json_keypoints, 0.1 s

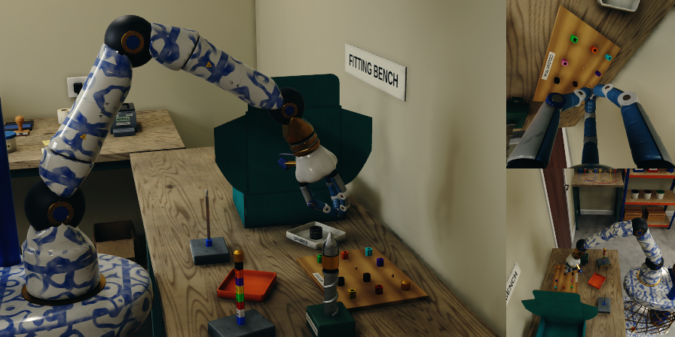R 622 41 1001, 42 3 -91, 91 5 42, 8, tips 0 -8 147, 13 6 148, -12 6 148. Base. Camera 179 -1391 1554, 18 94 -30, 98 -19 -3
{"arm": {"points": [572.0, 37.9, 1109.8, 609.8, 40.3, 995.1, 635.1, 41.7, 1006.9], "thumb": [0.0, -8.0, 146.7], "index": [12.5, 6.4, 147.8], "middle": [-12.3, 6.3, 147.9]}, "base": [0.0, 0.0, 0.000]}

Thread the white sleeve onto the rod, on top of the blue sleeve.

{"arm": {"points": [528.3, 66.6, 1128.1, 570.2, 69.2, 1015.3, 588.2, 69.9, 1023.8], "thumb": [0.0, -7.7, 146.5], "index": [8.8, 5.5, 146.5], "middle": [-8.9, 5.1, 146.2]}}
